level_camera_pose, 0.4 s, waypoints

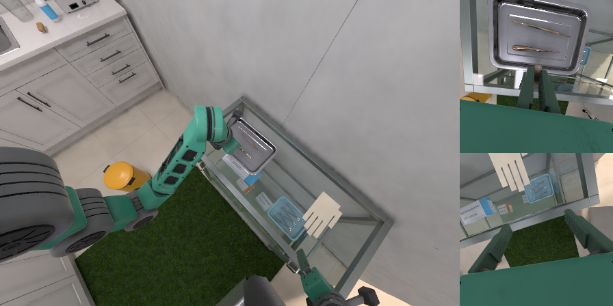R 250 545 -162, 27 94 21, 61 0 -79, 104. L 11 545 250, 27 94 21, 61 0 -79, 10. Base. Camera 1665, 0 93 36, 100 0 0
R563636210527594521561500421104 L503636312527594521561500421010 B500500500

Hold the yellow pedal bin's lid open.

R562636210 L503636312527594521561500421000 B436542457
